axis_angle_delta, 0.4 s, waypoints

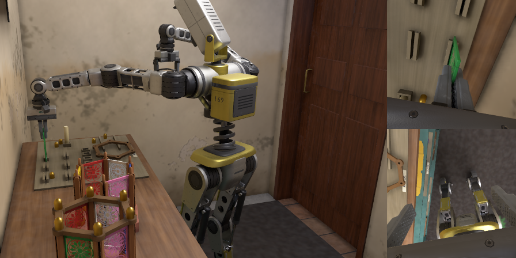R 341 9 331, 0 0 -100, 0 -100 0, 110. L 484 553 117, 0 0 -100, 40 91 0, 3. Base. Camera -1016 1147 633, 68 -67 -30, -69 -72 3

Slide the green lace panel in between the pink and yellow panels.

right position: 0.0 0.0 0.0
left position: -2.3 0.5 4.6; rotation: 0.03 0.02 1.00 2.0; gripper: 0.4
base: 0.0 0.0 0.0
